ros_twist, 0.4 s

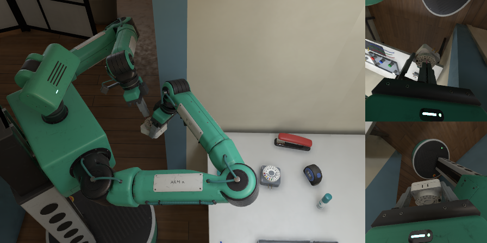R 348 -113 199, -31 12 -94, -90 -35 25, 74. L 328 -61 256, 11 -43 -90, 58 76 -29, 1. Camera 32 -734 1214, 33 48 -82, 82 -57 -1

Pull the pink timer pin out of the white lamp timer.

right_twist: {linear: {x: 0.032, y: -0.081, z: -0.033}, angular: {x: 0.09, y: 0.02, z: 0.45}}
right_gripper: {position: 0.064}
left_twist: {linear: {x: -0.002, y: 0.040, z: 0.121}, angular: {x: -0.10, y: 0.08, z: 0.07}}
left_gripper: {position: 0.000}
